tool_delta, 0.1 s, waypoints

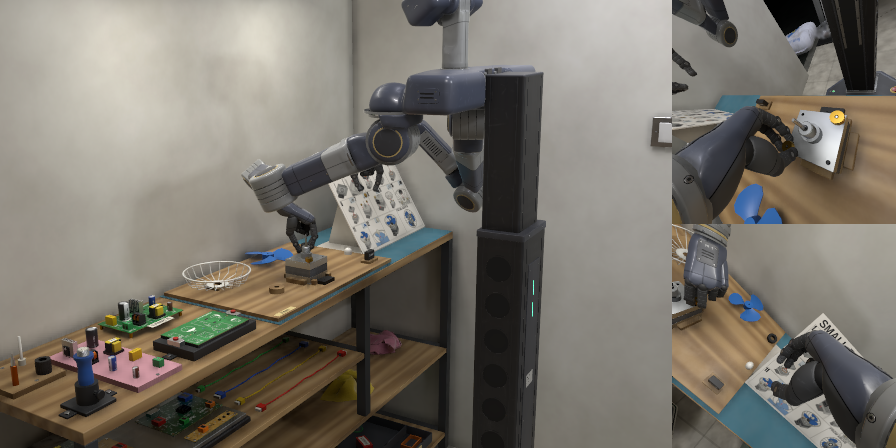R 87 434 2172, 0 100 0, -94 0 35, 29, tips 15 25 124, 24 69 125, 6 69 125, -10 41 66, -21 39 59. L -104 568 1993, 0 100 0, -97 0 -23, 6, tips 23 -37 123, 26 -62 125, 4 -55 123, -11 -43 56, -22 -42 51. Base. Camera 1476, 0 24 97, 100 2 0

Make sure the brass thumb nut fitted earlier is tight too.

R500499500500500499499t500501500i500500501m500500500r500500500l499500500 L501496498500500501507t500503500i500497500m500496500r500500500l501501501 B500500500
